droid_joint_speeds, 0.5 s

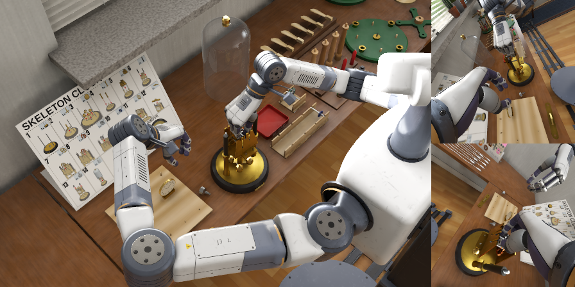R joints 51 20 -49 105 69 -84 -19, 472 22 215, -1 0 -100, 11 99 0, 0, tips 15 38 124, 16 57 125, 7 45 63, -10 42 56, -22 42 51. L joints 103 61 -105 96 129 -65 -45, 504 233 285, -17 -5 -98, -26 96 0, 25, tips 15 -27 124, 24 -67 125, 7 -67 125, -10 -41 66, -22 -39 59. Torso joints 718. Base. Camera -87 645 1322, 43 -40 -81, -70 -71 -2

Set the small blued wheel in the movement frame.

[0.00, 0.00, 0.00, 0.00, 0.00, 0.00, 0.00, 0.96, 0.000, -0.006, 0.000, -0.002, 0.005, 0.000, -0.001, -0.001, 0.013, 0.001, -0.004, 0.012, 0.000, -0.003, 0.009, 0.00, 0.00, 0.00, 0.00, 0.00, 0.00, 0.00, 0.74, 0.000, 0.000, 0.000, 0.000, 0.000, 0.000, 0.000, 0.000, 0.000, 0.000, 0.000, 0.000, 0.000, 0.000, 0.000, 0.000, 0.000, 0.000, 0.000]
